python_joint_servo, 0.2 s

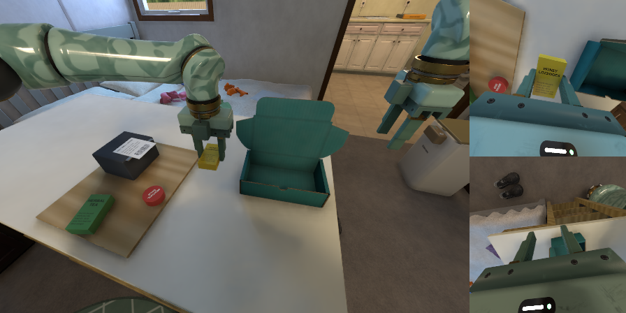R joints 135 32 -109 74 -106 115 -91, 630 -251 158, -1 0 -100, -100 -2 1, 50. L joints 132 36 -109 101 -101 98 -146, 548 146 95, 0 0 -100, 6 -100 0, 45. Torso joints 171. Base. Head 14 42. Camera 240 -1 390, 71 20 -67, 25 -97 -2
right.servo_j([2.350, 0.561, -1.908, 1.287, -1.849, 2.003, -1.587])
right.gripper.move(0.050)
left.servo_j([2.300, 0.628, -1.903, 1.770, -1.764, 1.708, -2.542])
left.gripper.move(0.045)
torso.move(0.171)
base.move(0.000, 0.000, 0.000)
head.move(0.250, 0.732)

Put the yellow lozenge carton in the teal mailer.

right.servo_j([2.351, 0.562, -1.908, 1.288, -1.848, 2.004, -1.586])
left.servo_j([2.256, 0.435, -1.854, 1.638, -1.744, 1.699, -2.481])
left.gripper.move(0.042)
